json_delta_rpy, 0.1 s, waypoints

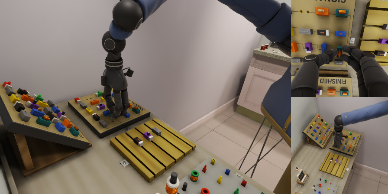R 811 37 851, 0 1 -100, -72 69 1, 9, tips 0 -16 175, 15 15 177, -15 15 177. Base. Camera 667 664 1261, 4 -88 -47, -99 -8 7

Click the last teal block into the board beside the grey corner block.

{"arm": {"position": {"x": -0.4, "y": -0.3, "z": -7.2}, "rotation": {"roll": -0.3, "pitch": -0.6, "yaw": 0.2}, "grip": 0.00, "thumb": {"thumb_x": 0.0, "thumb_y": 36.6, "thumb_z": -22.8}, "index": {"index_x": 0.0, "index_y": -30.3, "index_z": -15.7}, "middle": {"middle_x": 0.0, "middle_y": -29.3, "middle_z": -15.4}}}
